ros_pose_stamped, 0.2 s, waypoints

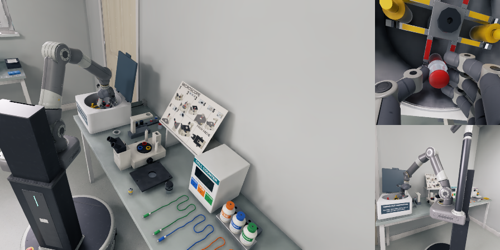R 584 -69 945, 13 4 -99, 81 -58 9, 25, tips 0 -24 176, 30 18 177, 0 24 179, -30 18 177. Base. Camera -810 -751 1844, 83 4 -56, 13 -98 12
pose: {position: {x: 0.5836, y: -0.0693, z: 0.9449}, orientation: {x: 0.886, y: 0.458, z: 0.069, w: 0.014}}
gripper: {position: 0.0254}
thumb: {thumb_x: 0.0000, thumb_y: -0.0244, thumb_z: 0.1763}
index: {index_x: 0.0303, index_y: 0.0184, index_z: 0.1770}
middle: {middle_x: 0.0000, middle_y: 0.0243, middle_z: 0.1787}
ring: {ring_x: -0.0303, ring_y: 0.0184, ring_z: 0.1773}
base: {forward: 0.0000, left: 0.0000, turn_left: 0.000}

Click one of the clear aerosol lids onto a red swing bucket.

pose: {position: {x: 0.5828, y: -0.0690, z: 0.9398}, orientation: {x: 0.886, y: 0.459, z: 0.063, w: 0.016}}
gripper: {position: 0.0107}
thumb: {thumb_x: 0.0000, thumb_y: -0.0104, thumb_z: 0.1713}
index: {index_x: 0.0303, index_y: 0.0134, index_z: 0.1760}
middle: {middle_x: 0.0000, middle_y: 0.0103, middle_z: 0.1747}
ring: {ring_x: -0.0303, ring_y: 0.0134, ring_z: 0.1763}
